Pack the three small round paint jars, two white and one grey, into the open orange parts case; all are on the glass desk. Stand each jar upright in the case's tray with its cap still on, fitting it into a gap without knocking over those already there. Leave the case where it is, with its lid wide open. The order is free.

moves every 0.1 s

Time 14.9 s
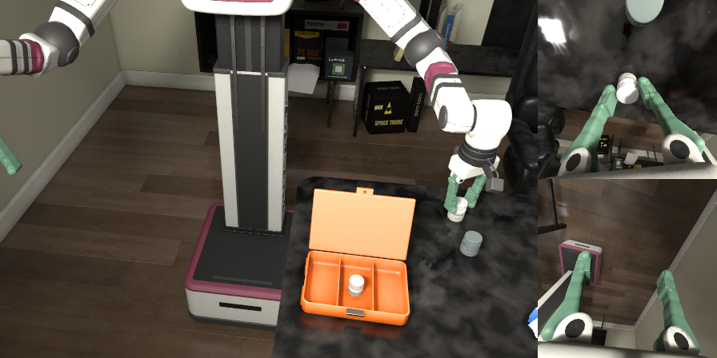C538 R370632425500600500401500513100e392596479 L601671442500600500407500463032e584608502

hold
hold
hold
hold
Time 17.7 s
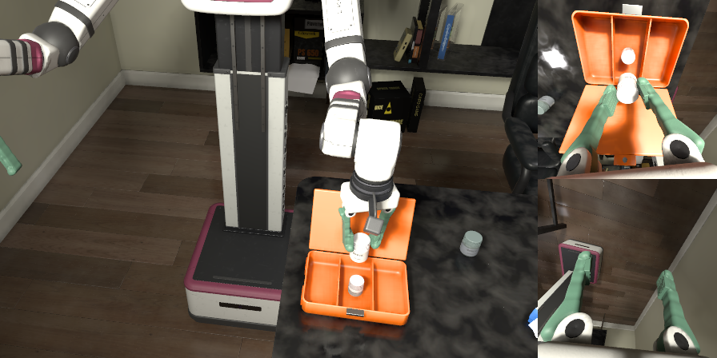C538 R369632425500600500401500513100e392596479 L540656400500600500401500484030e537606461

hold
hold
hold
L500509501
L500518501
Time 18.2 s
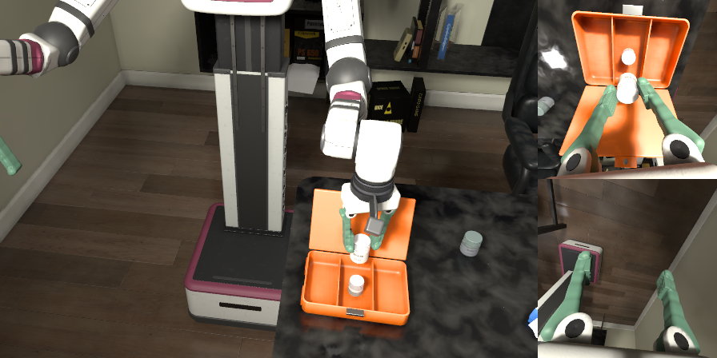C538 R369632425500600500401500513100e392596479 L540658400500600500401500485030e537607461

L500522500
L500521499500500499500
L500518500
L499513500500500500500
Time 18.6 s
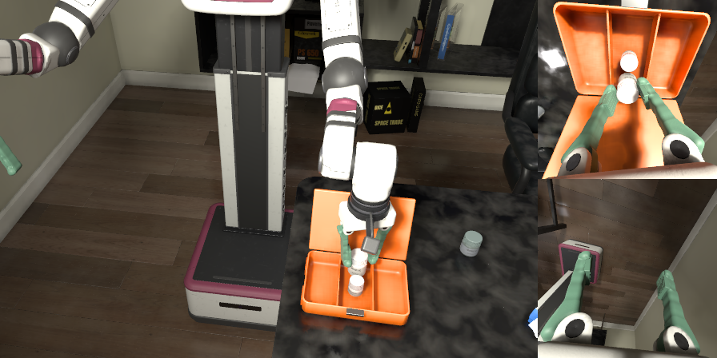C538 R369632425500600500401500513100e392596479 L540667400501600501401501485030e535606461

L499509500
L500505500
hold
hold
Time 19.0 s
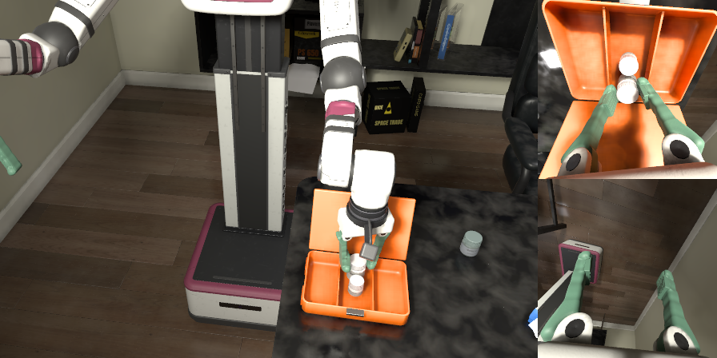C538 R369632425500600500401500513100e392596479 L540670400500600501401500485030e534605460

L500500500
hold
hold
L500500501500500500525
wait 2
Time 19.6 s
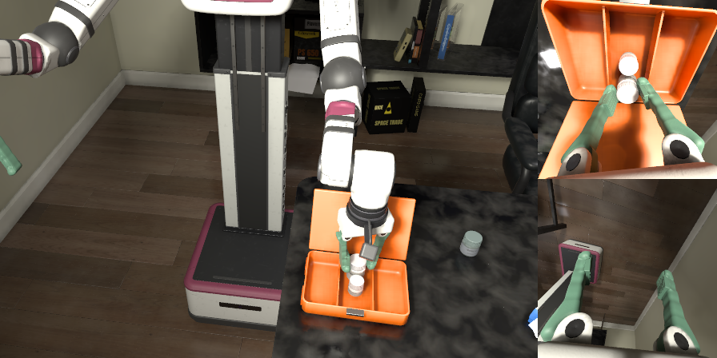C538 R369632425500600500401500513100e392596479 L540670400500600501401500485032e534606460

hold
hold
hold
L500498500
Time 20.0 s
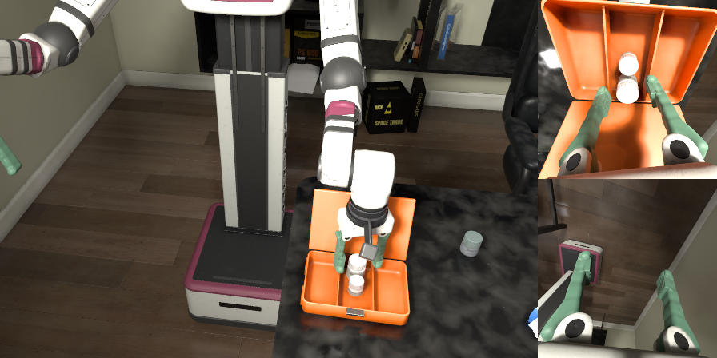C538 R370632425500600500401500513100e392596479 L540670400500600501401500485055e534606460

L500491500
L503483499499500500500
L517478497496498500500
L533478495494496499500
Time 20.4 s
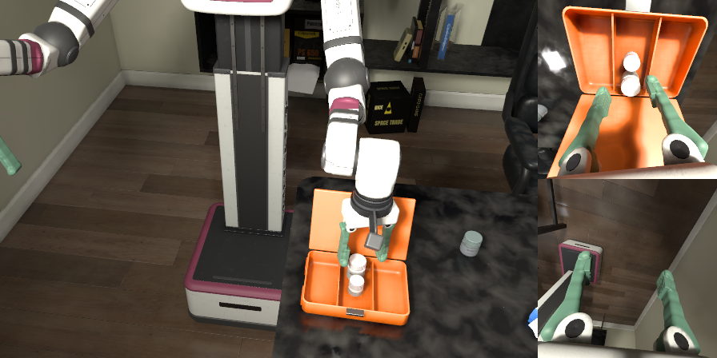C538 R369632425500600500401500513100e392596479 L543663399500600498401500483055e538607462

L545486493492495499500
L551495493491495498500
L552499497491495498500
L552500502491495498500
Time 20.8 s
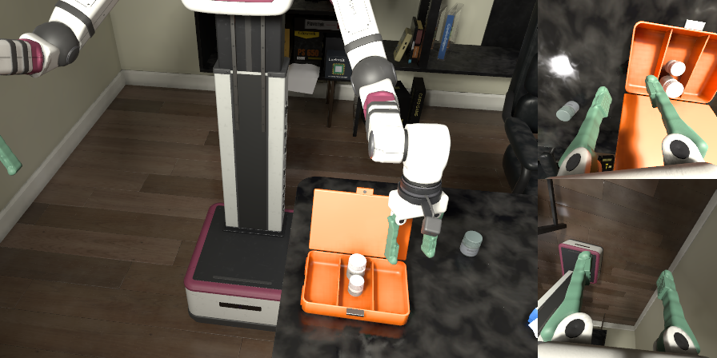C538 R370632425500600500401500513100e392596479 L565659397503599485403500476055e552607466

L550500511491495497500
L547499519491495497500
L544500526491495497500
L541500531491495497500
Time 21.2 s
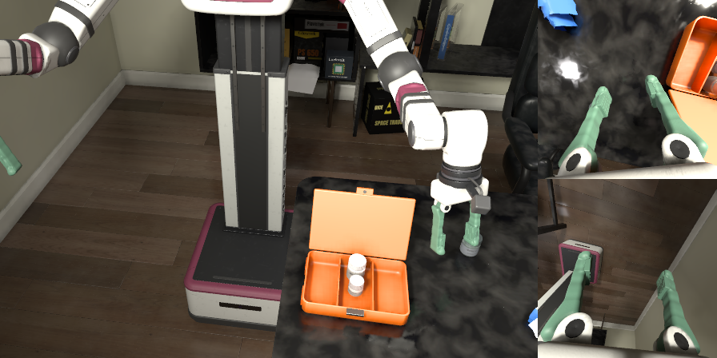C538 R369632425500600500401500513100e392596479 L586659404509596472405500468055e568611480

L534501530492496497500
L527503525494497498500
L520505518496497498500
L514506512497498499500
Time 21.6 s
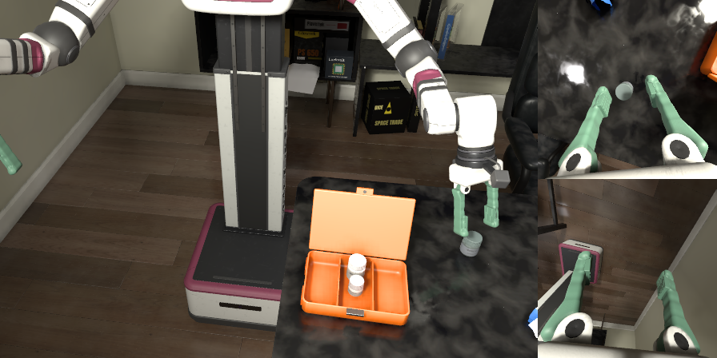C538 R370632425500600500401500513100e392596479 L599660415514592464407500463055e579611496

L507505506498499499500
hold
hold
hold
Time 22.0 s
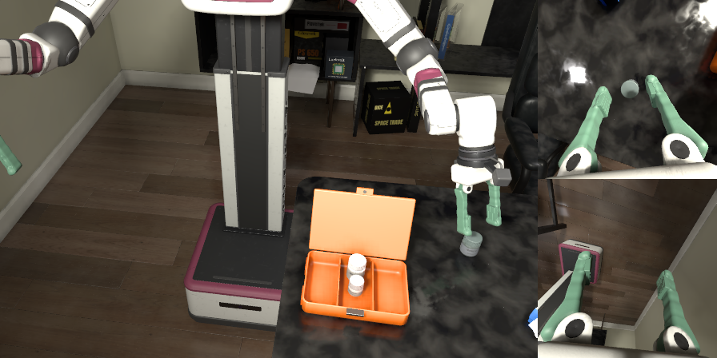C538 R369632425500600500401500513100e392596479 L600662417515591462407500462055e580611498

L499508499
L499516499
L500517500
L500514500
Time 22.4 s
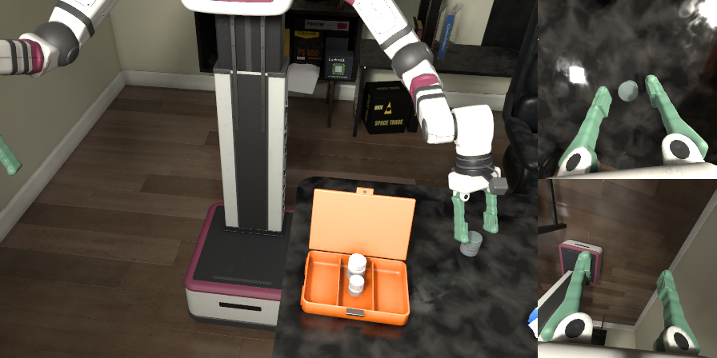C538 R369632425500600500401500513100e392596479 L600667417515591462407500462055e577613497

L500509500500500500500
L500505500
hold
hold
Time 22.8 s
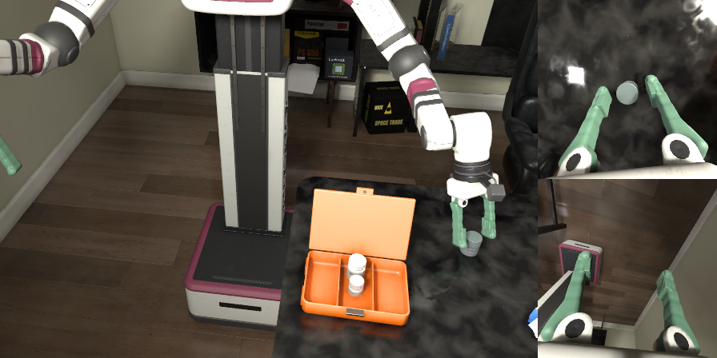C538 R370632425500600500401500513100e392596479 L600670416515591462407500462055e576614497

L500500500
hold
L500500500500500500460
L500500500500500500460
L500500500500500500460
hold
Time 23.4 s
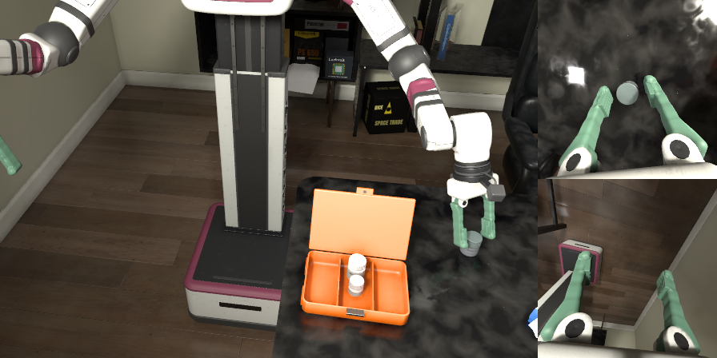C538 R370632425500600500401500513100e392596479 L600670416515591462407500462047e576614497

L500500501500500500460
L500500501500500500460
L500500500500500500465
hold
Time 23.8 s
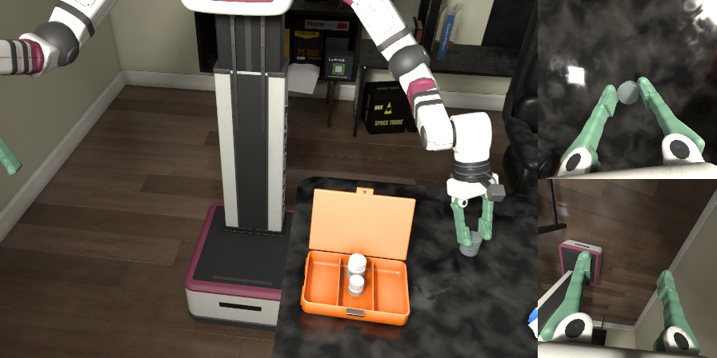C538 R370632425500600500401500513100e392596479 L600670417515591462407500462032e576614497

hold
hold
L500498500
L500491500
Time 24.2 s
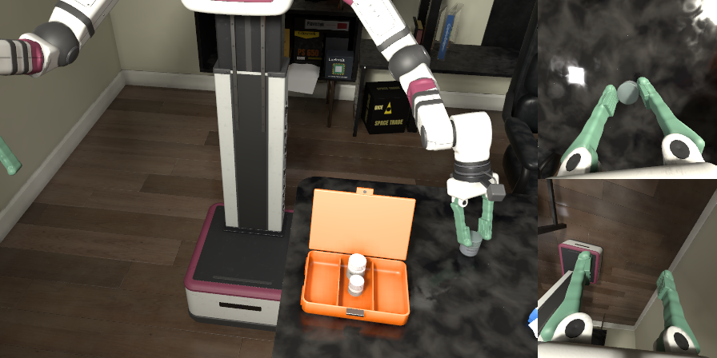C538 R370632425500600500401500513100e392596479 L600669417515591462407500462031e576614497

L499481499
L494469493
L488462484
L478471472
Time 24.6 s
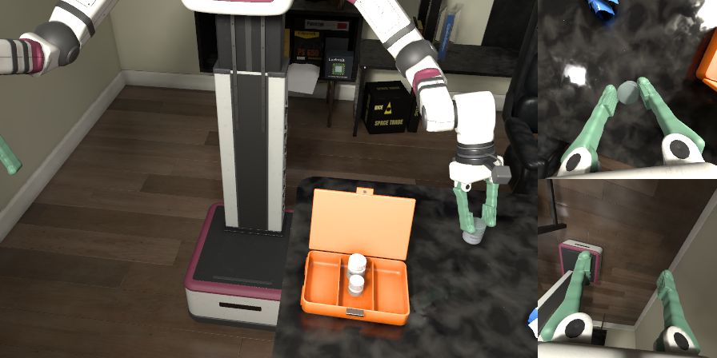C538 R370632425500600500401500513100e392596479 L597656412516591462407500462031e579611495

L471485463501501500500
L467494459
L464498460
L461499465
